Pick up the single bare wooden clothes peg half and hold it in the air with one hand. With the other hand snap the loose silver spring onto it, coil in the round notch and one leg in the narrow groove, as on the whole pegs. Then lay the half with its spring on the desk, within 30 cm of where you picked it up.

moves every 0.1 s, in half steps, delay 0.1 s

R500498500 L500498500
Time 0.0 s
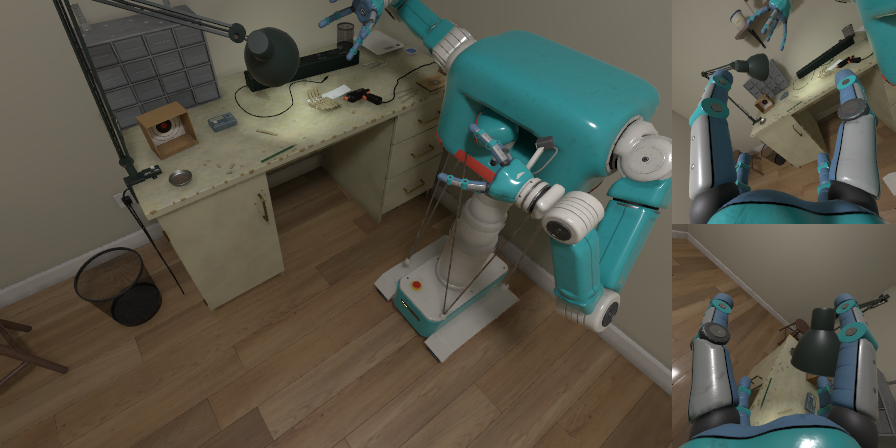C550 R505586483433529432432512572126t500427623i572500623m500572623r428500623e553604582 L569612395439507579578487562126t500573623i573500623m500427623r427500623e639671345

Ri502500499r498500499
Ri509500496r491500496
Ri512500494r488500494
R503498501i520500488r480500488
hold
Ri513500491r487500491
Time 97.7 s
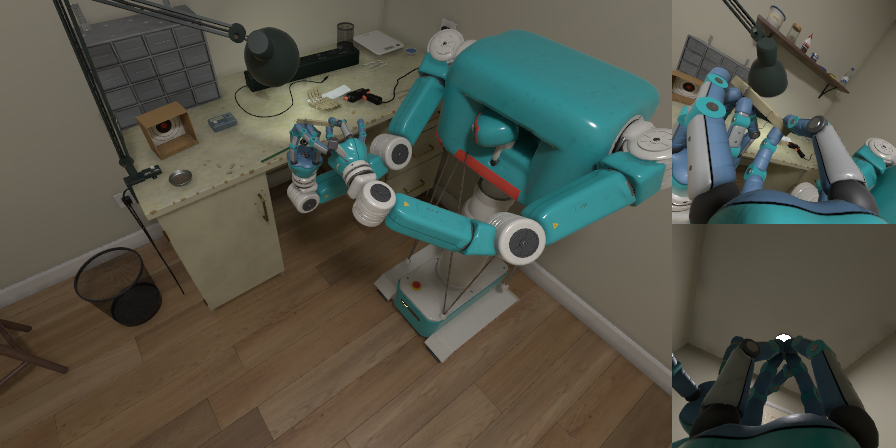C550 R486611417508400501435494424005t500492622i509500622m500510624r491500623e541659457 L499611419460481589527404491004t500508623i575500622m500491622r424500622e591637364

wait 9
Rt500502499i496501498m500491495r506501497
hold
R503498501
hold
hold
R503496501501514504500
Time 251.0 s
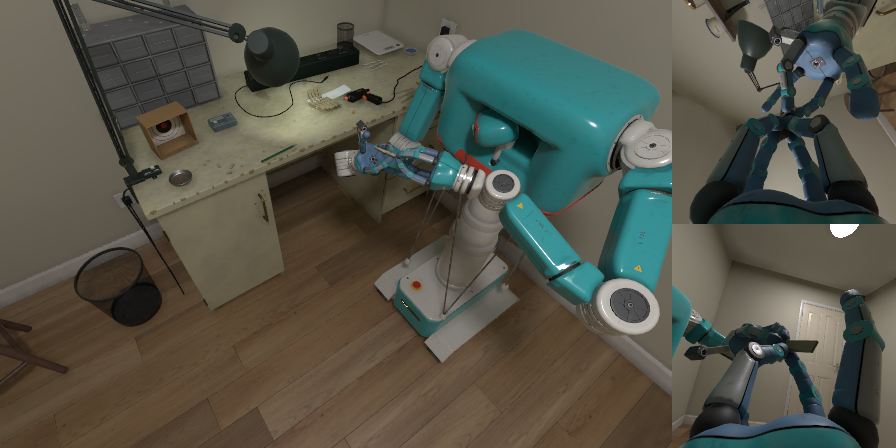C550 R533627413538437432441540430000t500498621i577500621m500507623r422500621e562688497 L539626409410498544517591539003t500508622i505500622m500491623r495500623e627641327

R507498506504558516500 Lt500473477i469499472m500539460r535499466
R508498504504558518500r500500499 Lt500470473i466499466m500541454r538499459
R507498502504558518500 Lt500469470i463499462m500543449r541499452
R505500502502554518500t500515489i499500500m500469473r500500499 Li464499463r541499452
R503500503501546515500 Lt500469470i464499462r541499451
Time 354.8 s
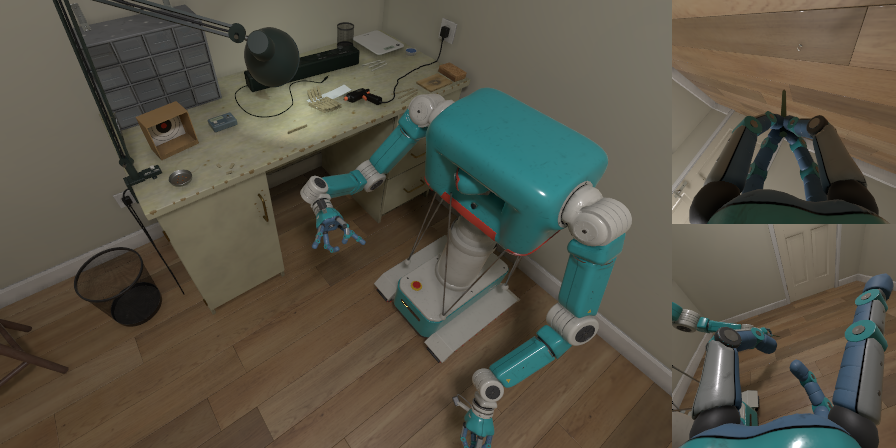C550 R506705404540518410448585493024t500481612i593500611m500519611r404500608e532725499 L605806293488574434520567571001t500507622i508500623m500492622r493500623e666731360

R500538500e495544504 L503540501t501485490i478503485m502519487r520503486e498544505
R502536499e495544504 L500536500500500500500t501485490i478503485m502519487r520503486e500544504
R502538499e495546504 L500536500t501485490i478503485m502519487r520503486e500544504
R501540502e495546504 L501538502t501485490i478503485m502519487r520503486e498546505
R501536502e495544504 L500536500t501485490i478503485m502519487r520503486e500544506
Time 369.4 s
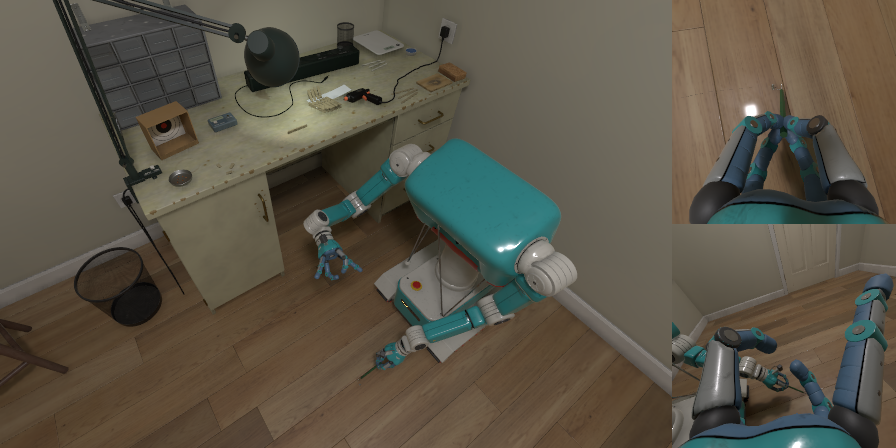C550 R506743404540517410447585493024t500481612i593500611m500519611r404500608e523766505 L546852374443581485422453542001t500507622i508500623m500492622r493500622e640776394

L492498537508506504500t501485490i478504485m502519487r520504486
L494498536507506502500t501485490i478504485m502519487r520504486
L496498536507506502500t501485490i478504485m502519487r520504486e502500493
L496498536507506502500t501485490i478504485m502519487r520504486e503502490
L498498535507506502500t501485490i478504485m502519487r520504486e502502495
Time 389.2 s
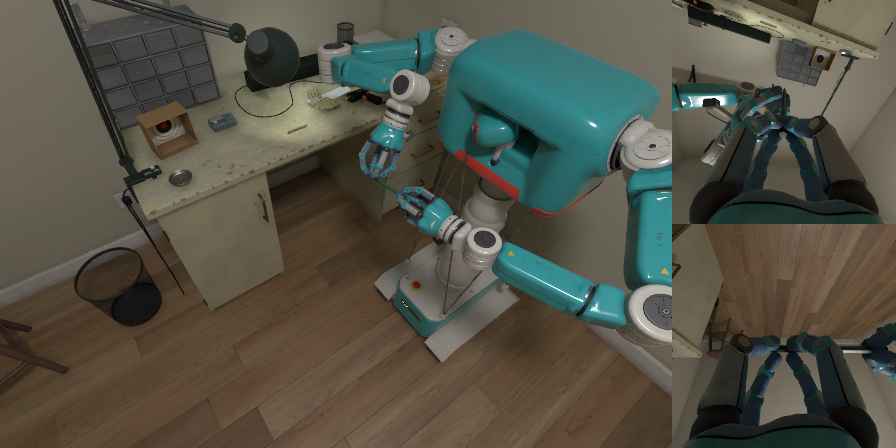C550 R525647420466587463501461408024t500481623i518500623m500518623r482500622e501615497 L542648401433506574467587463001t500507622i508500623m500492622r493500622e637636321

Rt500498501i504500501m500504501r496500501 Lt501486491i478503485m503521486r520503487
Lt501486491i478503485m503521486r520503486
Lt501486491i478503485m503521486r520503486
Rt500500499 Lt501486491i478503485m503521486r520503486
Lt501486491i478503485m503521486r520503487
Lt501486491i478503485m503521486r520503487
Lt501486491i478503485m503521485r520503486
Lt501486491i478503485m503521485r520503486
Lt501486491i478503485m503521485r520503486
Lt501486491i478503484m503521485r520503486
Lt501486491i478503484m503521485r520503486
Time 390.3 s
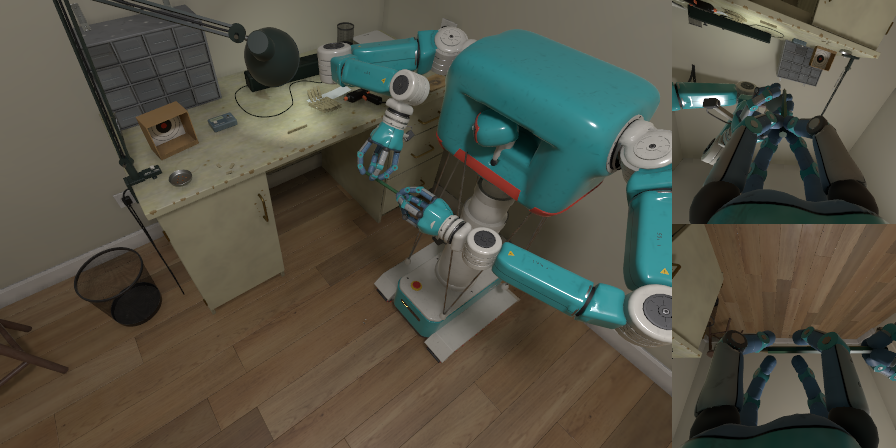C550 R525647420466587463501461408030t500478623i522500624m500522624r478500623e501615497 L542648401433506574467587463001t500507622i508500623m500492622r493500622e637637321

Rt500504501i494500500m500494500r505500500 Lt501486491i478503485m503521486r520503486
R499502498500498500500 Lt501486491i478503485m503521485r520503486
R499502496497496499500t500505500i494500500m500494500r505500500 Lt501486491i478503485m503521485r520503486
R499500498t500506500i494500500m500494500r506500500 Lt501486491i478503485m503521485r520503486
Rt500506500i494500500m500494500r505500500 Lt501486491i478503485m503521485r520503486
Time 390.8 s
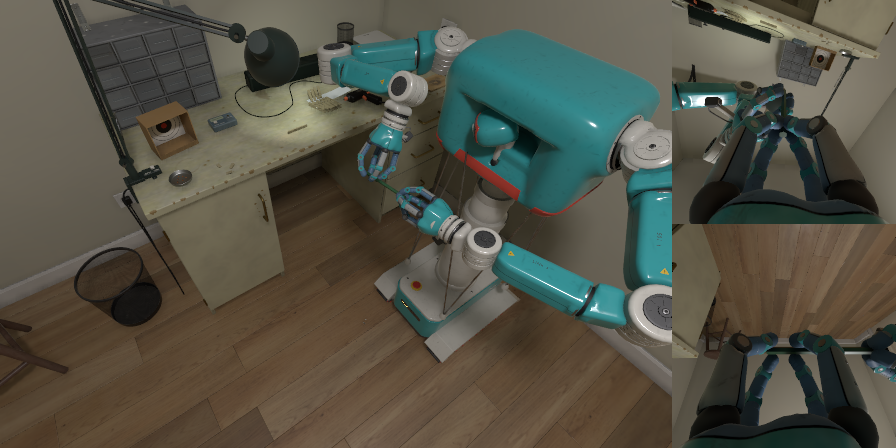C550 R525647419467586462502460408021t500482623i516500624m500516624r483500623e501615498 L542648401433506574467587463001t500507622i508500623m500492622r493500622e637637321

Rt500505500i494500500m500494500r506500500 Lt501486491i478503485m503521485r520503486
Rt500506499i493500499m500493499r506500499 Lt501486491i478503485m503521485r520503486
Rt500506500i493500499m500498499r506500500 Lt501486491i478503485m503521485r520503486
Rt500505500i493500499r506500500 Lt501486491i478503485m503521486r520503486
Rt500505500i494500499r505500500 Lt501486491i478503485m503520486r520503486
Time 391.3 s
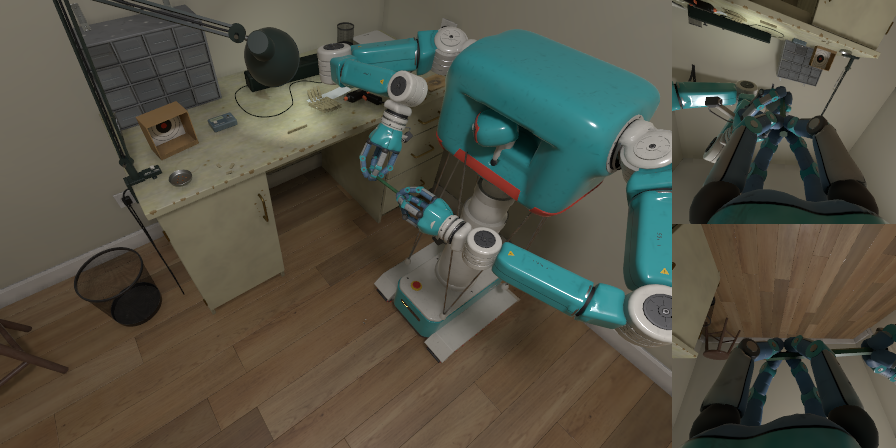C550 R525647419467586462502460408006t500491623i509500624m500510623r490500623e501615498 L542648401433506574467587463001t500507622i508500623m500492622r493500622e637637321

Rt500506500r506500500 Lt501486491i478503485m503520486r520503486
Rt500504498i494500497m500495498r505500497 Lt501486491i478503485m503520486r520503486
Rt500508495i488500493m500489495r511500493 Lt501486491i478503485m503520486r520503486
Rt500511491i482500488m500483490r516500488 Lt501486491i478503485m503520486r520503486
Rt500512492r516500489 Lt501486491i478503485m503520486r520503486
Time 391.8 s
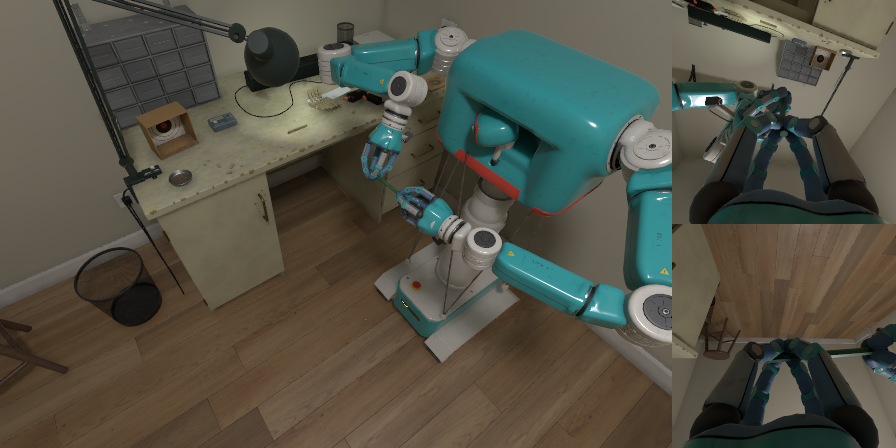C550 R525647419467586462502460408000t500494623i506500623m500507622r494500623e501615498 L542648401433506574467587463001t500507622i508500623m500492622r493500622e637637321

Rt500509494i491500494m500488493r507500495 Lt501485490i478503485m503520486r520503486
Rt500494502i506500502m500503501r493500503 Lt501485490i478503485m503520486r520503486
Rt500468507i545500507m500531508r453500507 Lt501485490i478503485m503520486r520503486
Rt500446504i576500496m500555505r422500494 Lt501485490i478503485m503520486r520503486
Rt500446499i581500484m500559500r424500487 Lt501485490i478503485m503520486r520503486
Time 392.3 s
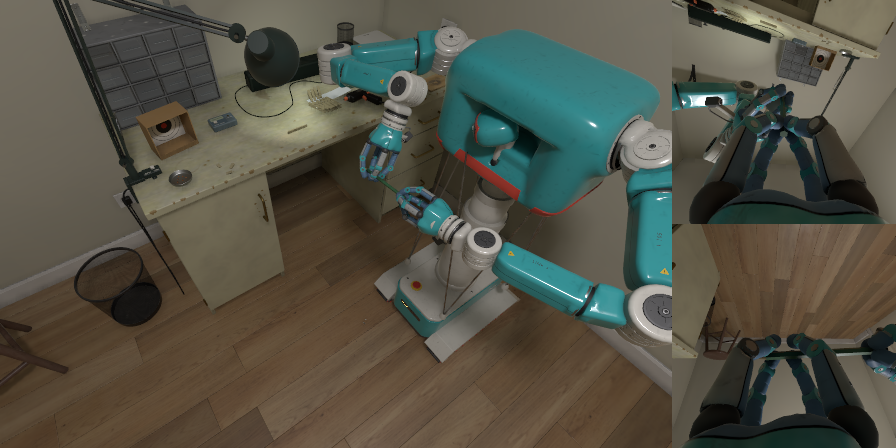C550 R525647419467586462502460408048t500467630i538500631m500529629r460500630e501615498 L542648401433506574467587463001t500507622i508500623m500492622r493500622e637637321

Rt500466496i552500482m500542495r448500482 Lt501485490i478503485m503520486r520503486
Rt500480494i525500485m500524494r478500488 Lt501485490i478503485m503520486r520503486
Rt500490497r489500492 Lt501485490i478503485m503520486r520503486
Ri507500495r492500493 Lt501485490i478503485m503520486r520503486
Rt500500499i509500493m500499499 Lt501485490i478503485m503520486r520503486
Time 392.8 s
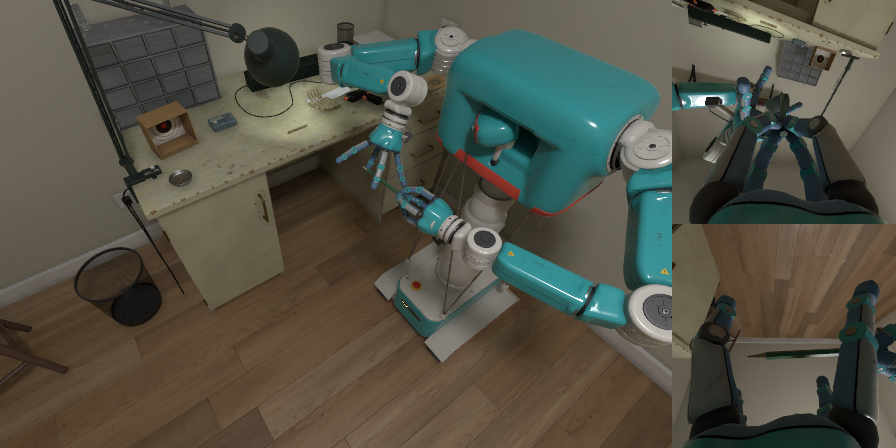C550 R525647419467586462502460408126t500429624i588500615m500572624r409500613e501615498 L542648401433506574467587463001t500507622i508500623m500492622r493500622e637637321

R503494503t500512500m500490500 Lt501485491i478503485m503520487r520503486
R505488507m500489500 Lt501485491i478503485m503520487r520503486
R507482508t500511500m500489500 Lt501485491i478503485m503520487r520503486
R508478510t500507499m500490499 Lt501485490i478503485m503520487r520503486
R507480508500502500500t500506499m500490499 Lt501485490i478503485m503520486r520503486
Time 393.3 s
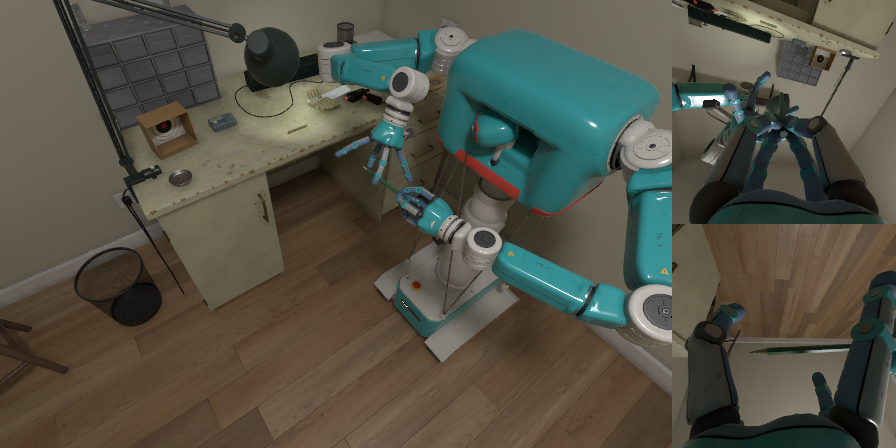C550 R526645421467586461502460408106t500441624i596500609m500560624r404500608e501614498 L542648401433506574467587463001t500507623i508500623m500492622r493500622e637637321

R507486506500504500500t500505500m500489500 Lt501485490i478503485m503520486r520503486
R503490503499506498500t500505500m500488500 Lt501485490i478503485m503520486r520503486
R501494502499508496500t500506500m500487498 Lt501485490i478503485m503520486r520503486
R501498502498512494500t500507500m500488495 Lt501485490i478503485m503520486r520503486
R501500502497514492500t500508500m500488491 Lt501485490i478503485m503520487r520503486
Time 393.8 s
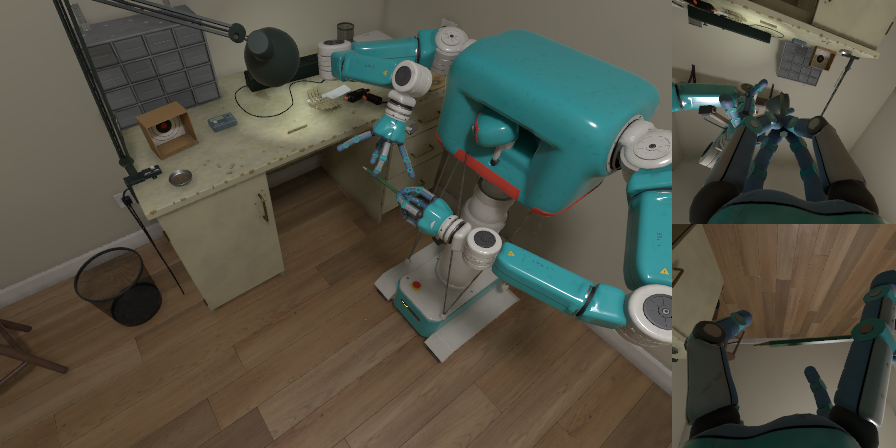C550 R526643422467587463496459409080t500449623i596500609m500543622r404500608e501613498 L542648401433506574467587463001t500507623i508500623m500492622r493500622e637637321

R500498500497518492500t500508499m500488490 Lt501485490i478503485m503520487r520503486
R498498501497520492500t500508497m500489492 Lt501485490i478503485m503520487r520503486
R498498501495522491500t500509494m500489496e500494500 Lt501485490i478503485m503520486r520503486
R499500503494524489500t500511491m500490499e501480502 Lt501485490i478503485m503520486r520503486
R499498503496526489500t500512491m500494500 Lt501485490i478503485m503520486r520503486
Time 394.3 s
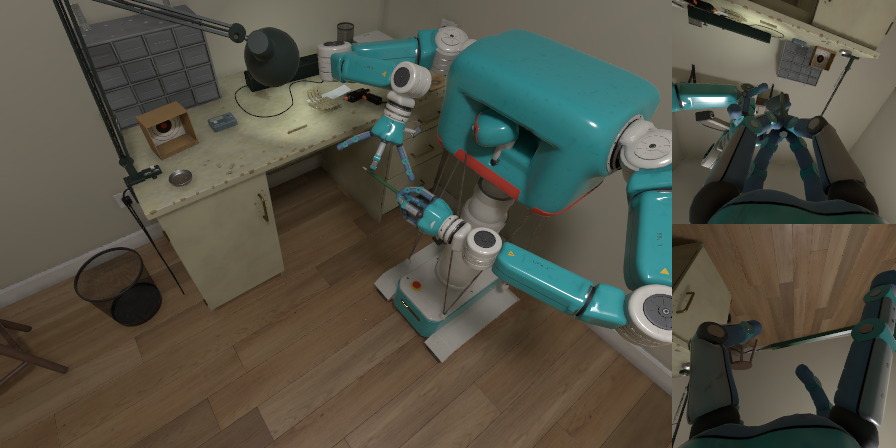C550 R526643422468588466476457413051t500462619i596500609m500526611r404500608e501613497 L542648401433506574467587463001t500507622i508500623m500492622r493500622e637636321

R499498503496526489500t500510494m500495500 Lt501485490i478503485m503520486r520503486
R498498501493528488500t500507497m500495500 Lt501485490i478503485m503520487r520503486
R498498501493528488500t500505499 Lt501485490i478503485m503520487r520503486
R501498502496528489500t500505499e498490501 Lt501485490i478503485m503520487r520503486
R501498502496528489500t500505499e499474503 Lt501485490i478503485m503520486r520503486
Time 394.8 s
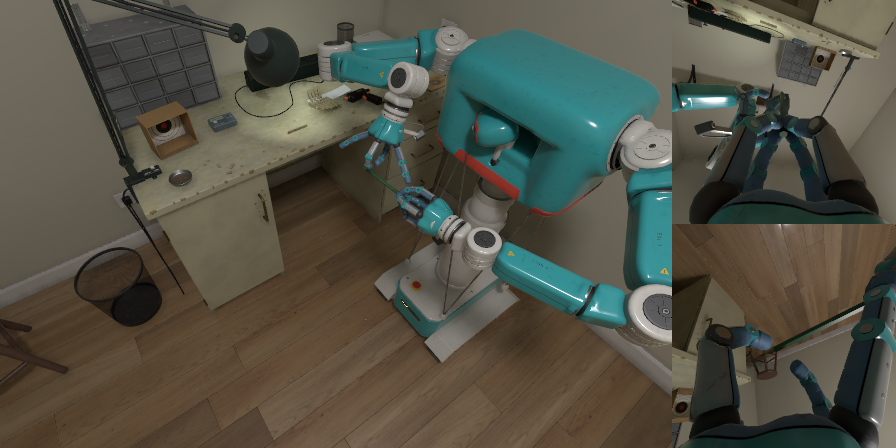C550 R525643422470590469450457425030t500475612i596500609m500519612r404500608e501613496 L542648401433506574467587463001t500507622i508500623m500492622r493500622e637637321

R498498501494526489500t500503499m500498498 Lt501485490i478503485m503520486r520503486
R498498501494524489500t500503499i499500501m500495497r501500501 Lt501485490i478503485m503520486r520503486
R499500503496524489500t500503501i500500499m500500499r500500501 Lt501485490i478503486m503520487r520503486
R499498503497522491500t500501500i499500500m500497499 Lt501485490i478503486m503520487r520503486
R499498503497520492500t500501501i500500499m500502502 Lt501485490i478503485m503520487r520503486
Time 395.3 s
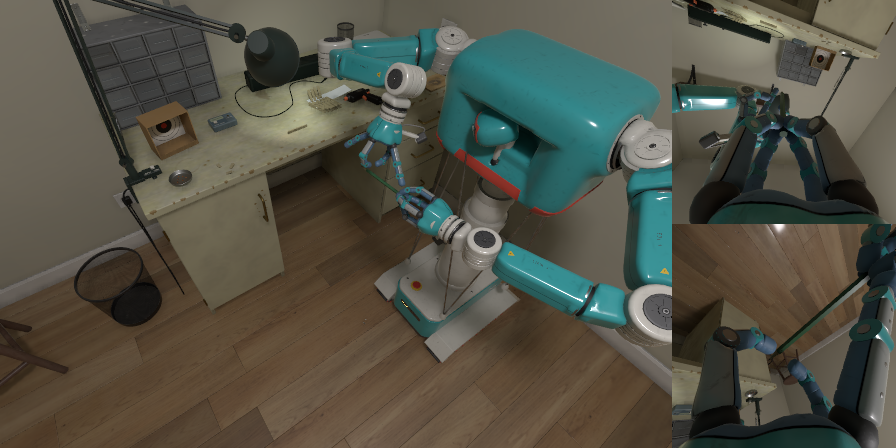C550 R524644422472592473428461443021t500481611i595500610m500516610r404500608e501611496 L542648401433506574467587463001t500507622i508500623m500492622r493500622e637637321

R501498502497516492500t500501500m500502501 Lt501485490i478503485m503520487r520503486
R500498500498514494500i502500498 Lt501485490i478503485m503520487r520503486
R500498500496512495500i502500498 Lt501485490i478503485m503520487r520503486
R501498502497508497500 Lt501485490i478503485m503520487r520503486
R501498502499504498500i502500498 Lt501485490i478503485m503520487r520503486
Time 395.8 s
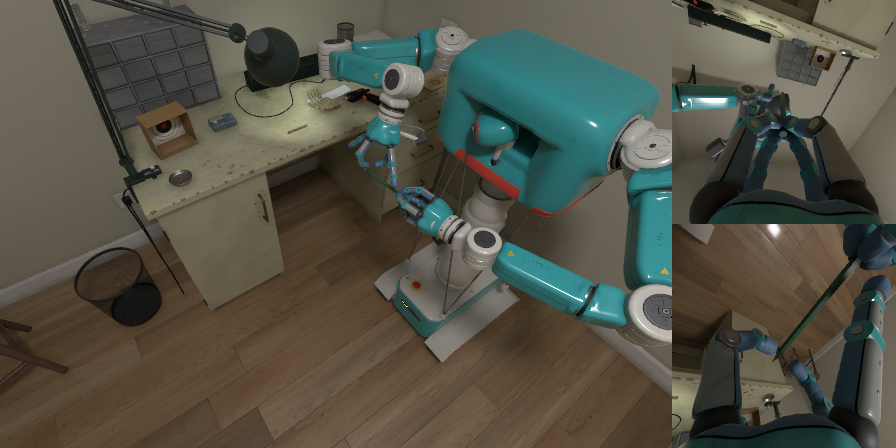C550 R524644422474593474419464454022t500482611i592500612m500518611r404500609e501612496 L542648401433506574467587463001t500507622i508500623m500492622r493500622e637637321

Ri504500496 Lt501485490i478503485m503520487r520503486
Lt501485490i478503485m503520487r520503486
Lt501485490i478503485m503520487r520503486
Lt501485490i478503485m503520487r520503486
Lt501485490i478503485m503520487r520503486
Lt501485490i478503485m503520487r520503486
Rt500503500m500498500 Lt501485490i478503485m503520487r520503486
R500500500501498502500t500502499m500498499 Lt501485490i478503485m503520487r520503486
R497504499503494503500t500501500m500499500 Lt501485490i478503485m503520487r520503486
R495510498503494503500t500501499m500498499 Lt501485490i478503485m503520487r520503486
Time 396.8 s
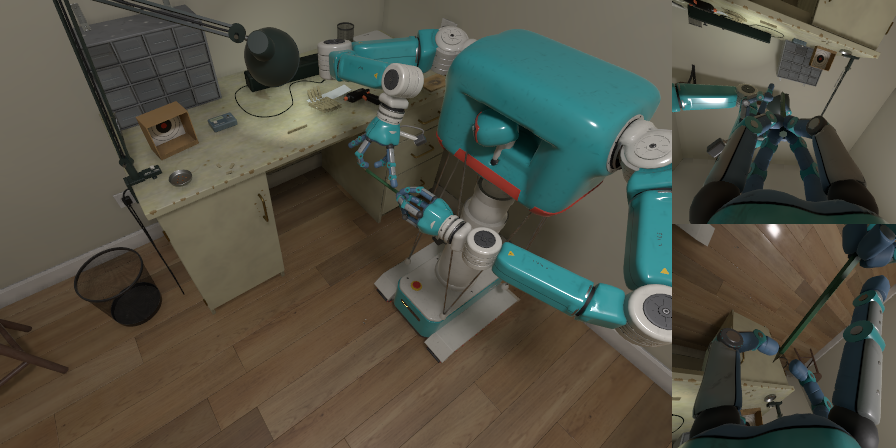C550 R524644422474593474419464453020t500484611i592500612m500517611r404500609e501612496 L542648401433506574467587463001t500507622i508500623m500492622r493500622e637637321

R494514496t500501501m500499501 Lt501485490i478503485m503520487r520503486
R497512497t500501499m500498499 Lt501485490i478503485m504520487r520503486
R499506498t500504498i502500498m500494497r503500502 Lt501485490i478503485m504520487r520503487
Rt500501500i504500496m500499500r500500499 Lt501485490i478503485m504520487r520503487
Rt500503499i503500497m500496498r501500501 Lt501485490i478503485m504520487r520503487
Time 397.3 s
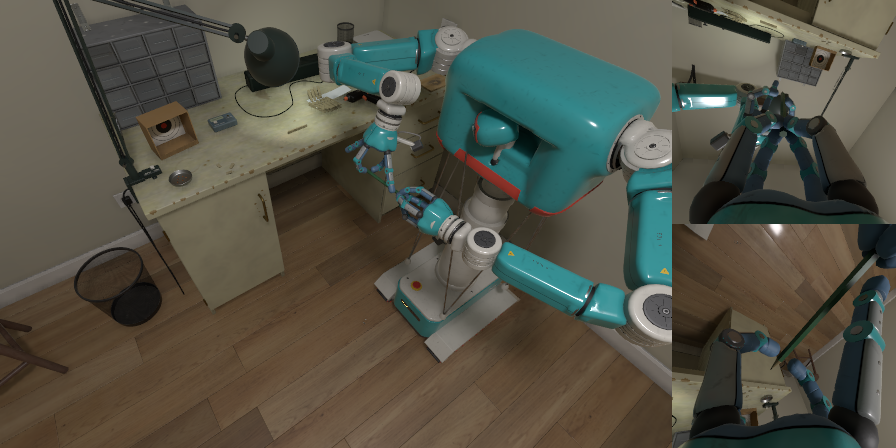C550 R523648421473593475421464451013t500486610i592500613m500513609r406500610e501613496 L542648401433506574467587463001t500507622i508500623m500492622r493500622e637637321

Rt500499502i506500494m500502502r498500498 Lt501485490i478503485m504520487r520503486
Rt500499501 Lt501485490i478503485m504520487r520503486
Lt501485490i478503485m504520487r520503486
Ri503500497 Lt501485490i477503485m504520487r520503487
Rt500502500i503500497m500498500 Lt501485490i477503485m504520487r520503487
R502498499t500505500m500496500 Lt501485490i477503485m504520487r520503487
R503500497m500495500 Lt501485490i478503484m504520487r520503486
Rt500505500m500495500 Lt501485490i478503484m504520487r520503486
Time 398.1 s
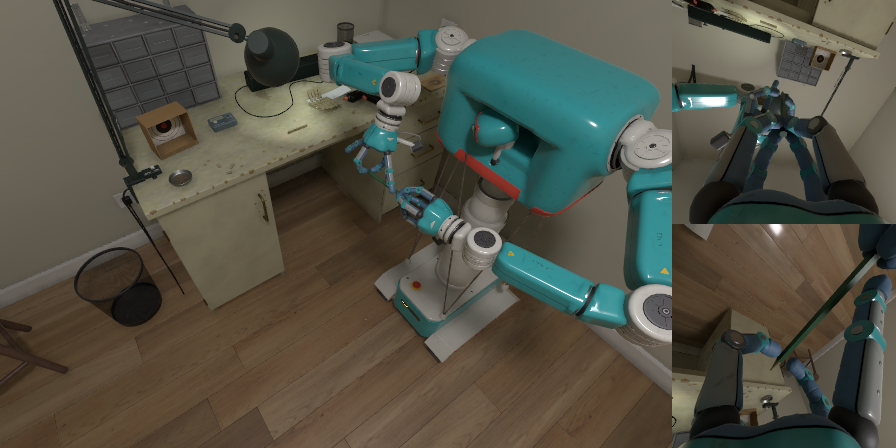C550 R523648421473593475421464451012t500487611i593500612m500513611r404500608e501613496 L542648401433506574467587463001t500507622i508500623m500492622r493500623e637637321

Rt500505500m500495500 Lt501485490i478503484m504520487r520503486
R503496501t500505500m500495500 Lt501485490i478503485m504520487r520503486
Rt500500499m500499499 Lt501485490i478503485m504520487r520503486
Rt500503497i502500498m500494495r500500501 Lt501485490i478503485m504520487r520503486
Rt500506494i499500500m500490491r502500502 Lt501485490i478503484m504520486r520503486
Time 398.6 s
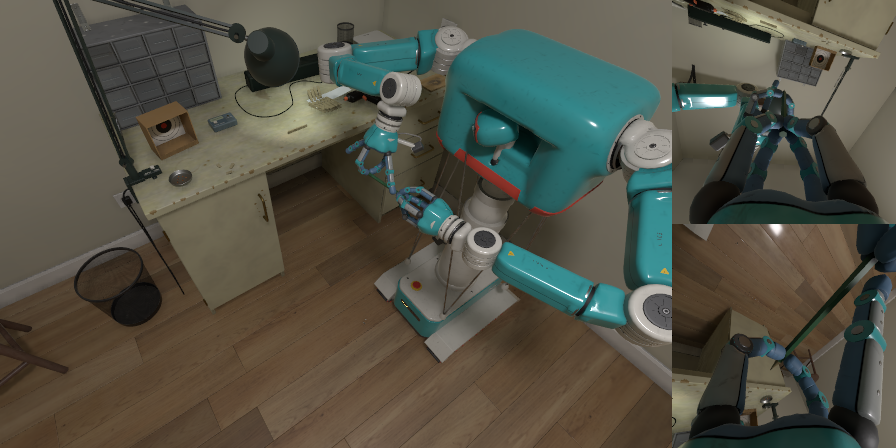C550 R523648421473593475421464451003t500492612i593500612m500509612r404500608e501614495 L542648401433506574467587463001t500507622i508500623m500492622r493500622e637636321

Rt500508494i497500503m500488491r505500504 Lt501485491i478503485m504520487r520503487
Ri496500503r505500504 Lt501485491i478503485m504520487r520503487
Ri496500503m500488491r505500504 Lt501485490i478503485m504520487r520503486
Rr505500504 Lt501485490i478503485m504520487r520503486
Ri496500503r505500504 Lt501487492i481502488m502517489r517502489
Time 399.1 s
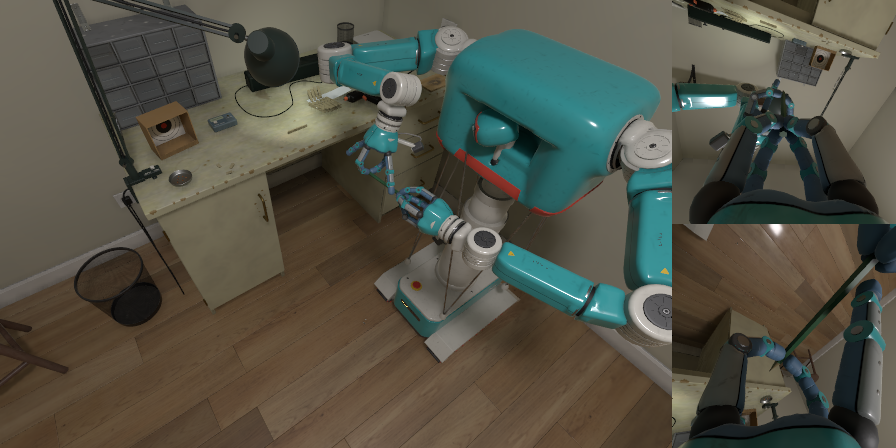C550 R523648421473593475421464451003t500492611i588500616m500508611r409500613e501614495 L542648401433506574467587463001t500507623i508500623m500492622r493500623e637636321

Ri498500501r506500504 Lt500494497i491501496m501508496r508501496
Rr506500504 Lt500501500i501500500m500499500r499500500
Lt500502500i502500500m500498500r498500500
Ri501500499r506500503 Lt500503500i503500500m500497500r497500500
Rr506500503 Lt500503500i503500500m500496500r496500500
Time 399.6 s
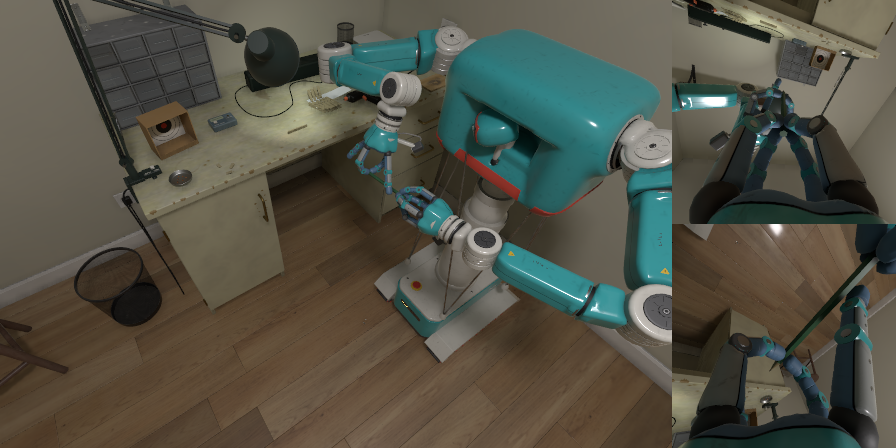C550 R523648421473593475421464451003t500492611i582500620m500508611r416500618e501614495 L542648401433506574467587463006t500509623i510500623m500490622r490500623e637636321

Lt500511500i510500500m500489501r489500500
Rr505500503 Lm500491501r488500500
Lr491500500
Lr496500500
Lm500498500
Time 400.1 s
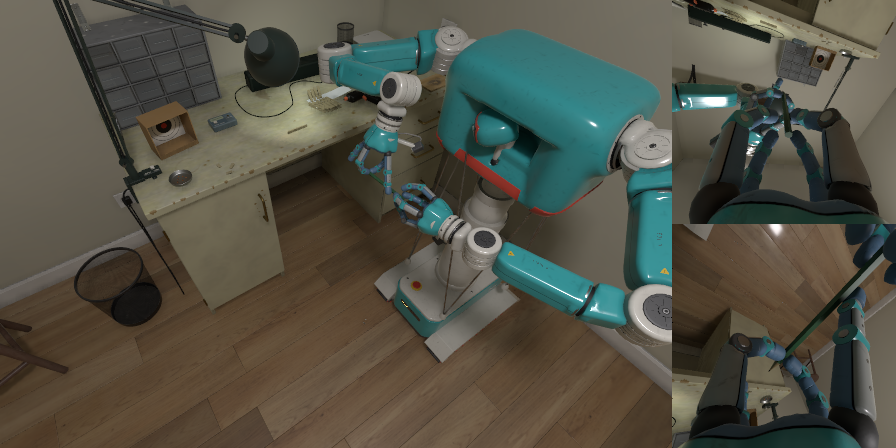C550 R523648421473593475421464451002t500492611i580500620m500508611r423500622e501614495 L542648401433506574467587463026t500520623i519500623m500481623r479500623e637637321

hold
hold
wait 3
R493498509
R484500521
R476502534500502500500
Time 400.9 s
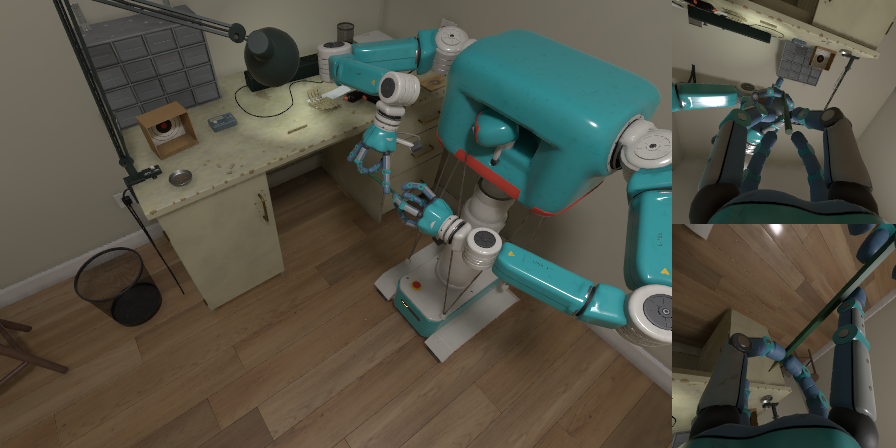C550 R521648423473593475421464451002t500492611i580500620m500508611r424500622e501614498 L542648401433506574467587463028t500521623i520500623m500479623r479500623e637637321

R470502545499506498500
R471506555499516492500
R473508565500524487500
R475512575501528487500e507494583
R476516579500530487500
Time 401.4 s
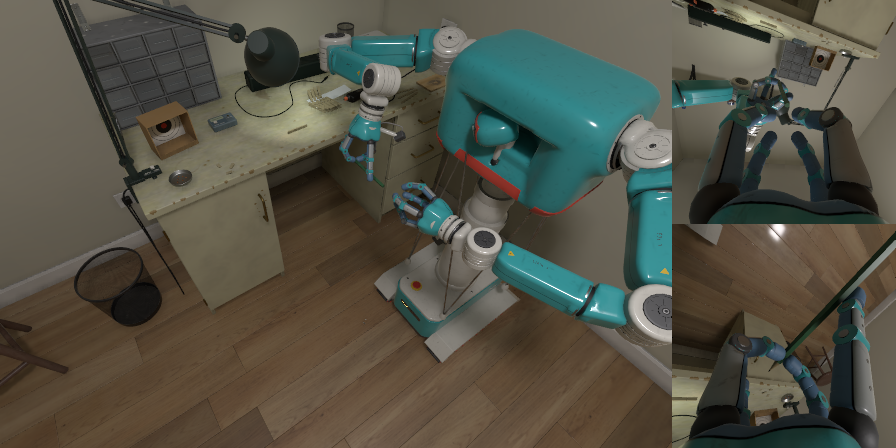C550 R514650437476595478412469463002t500492611i580500620m500508611r424500622e501614513 L542648401433506574467587463028t500521623i520500623m500479623r479500623e637637321

R477520581500528487500
R477522583500526489500
R477522583500526489500
R477524581500528489500
R475526582501528491500
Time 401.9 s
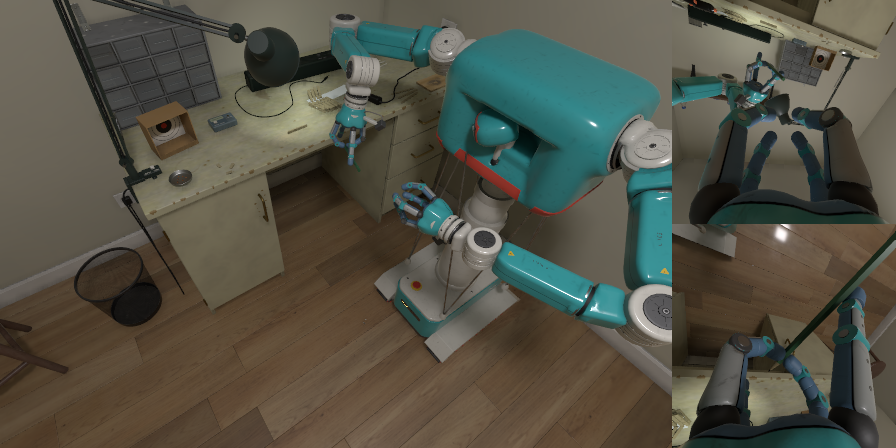C550 R507658462483597483402481490002t500492611i580500620m500508611r424500622e510610543 L542648401433506574467587463028t500521623i520500623m500479623r479500623e637637321

R475526582501526491500
R474526580501526491500
R471528579501528491500
R468528576501530491500
R466528574503530490500
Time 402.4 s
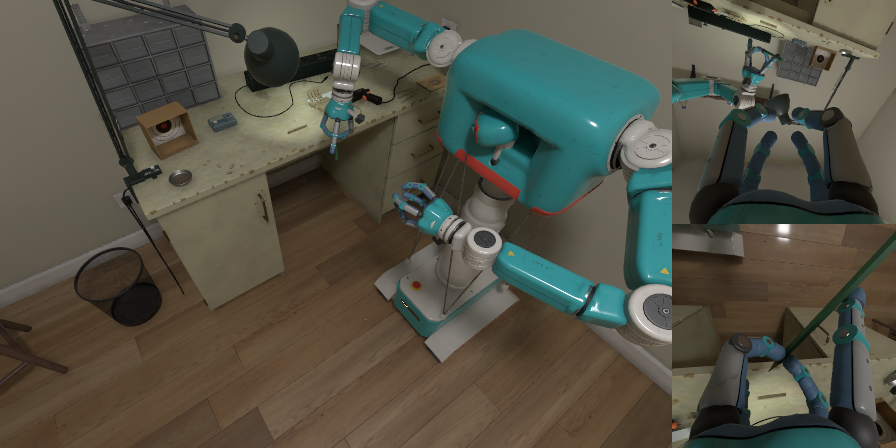C550 R500665482487598488402489514002t500492611i580500620m500508611r424500622e520602557 L542648401433506574467587463028t500521623i520500623m500479623r479500623e637637321

R462530571504530492500
R461530568502530493500
R458530565502532493500
R452530560504534492500
R446530550504536492500
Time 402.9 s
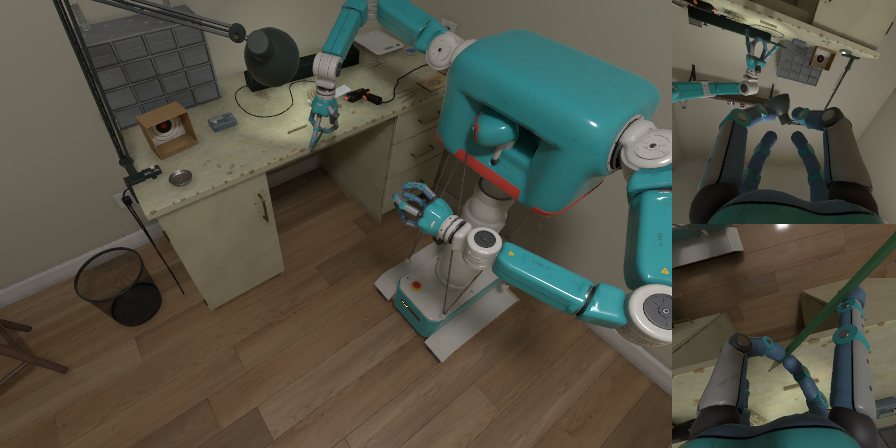C550 R487675502493599493411496545002t500492611i580500620m500508611r424500622e527596563 L542648401433506574467587463028t500521623i520500623m500479623r479500623e637637321

R439528537504538492500
R435526526504540492500
R433524516504540494500
R433520503505538496500e467546468
R433516493503534497500
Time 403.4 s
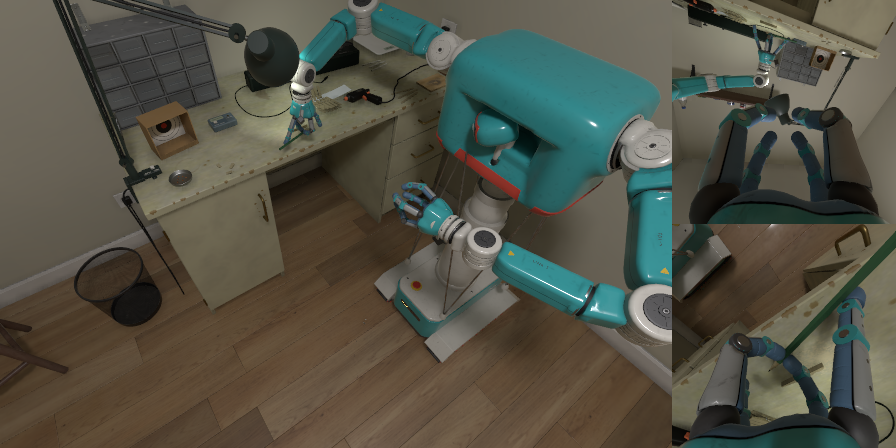C550 R471682509498600498431500572002t500492611i580500620m500508611r424500622e522605560 L542648401433506574467587463028t500521623i520500623m500479623r479500623e637636321

R444512487503528497500
R461514487504520499500
R480516492
R495518498501502502500
R502512499
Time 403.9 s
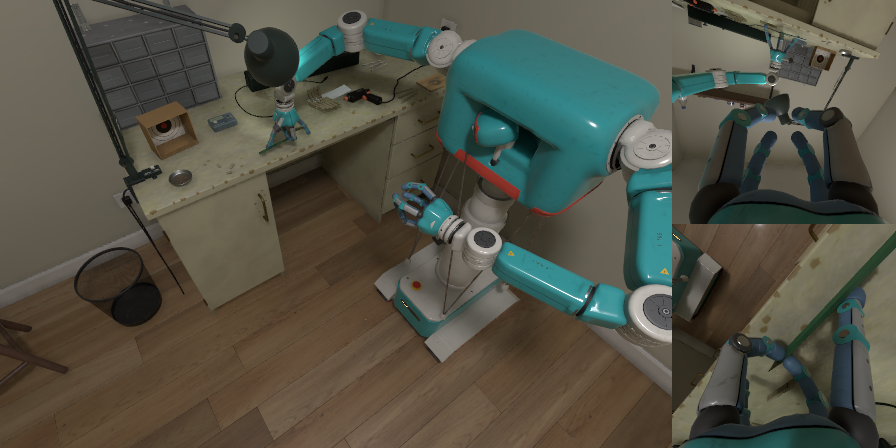C550 R460688506500600500446500584002t500492611i580500620m500508611r424500622e515616551 L542648401433506574467587463028t500521623i520500623m500479623r479500623e637636321

hold
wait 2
R501498502
R501502502
R501506502
R501508502
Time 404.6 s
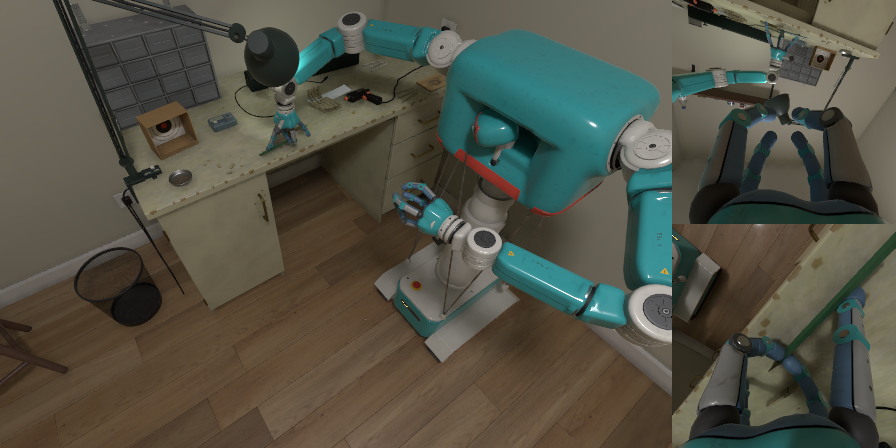C550 R460689506500600500445500584002t500492611i581500620m500508611r424500622e515616551 L542648401433506574467587463028t500521623i520500623m500479623r479500623e637637321

R502508499
R502506499
R501506502
R501506502
R503508501
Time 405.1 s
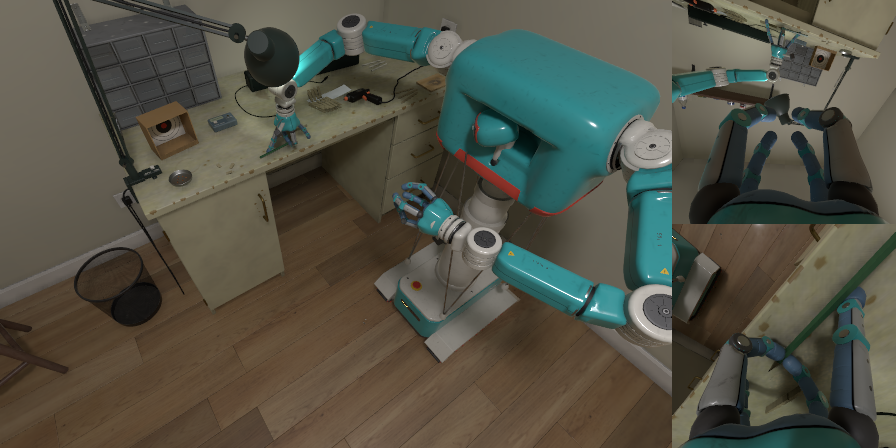C550 R460691506500600500445500584002t500492611i581500620m500508611r424500622e514618550 L542648401433506574467587463028t500521623i520500623m500479623r479500623e637637321

R501498502
hold
hold
hold
hold
hold
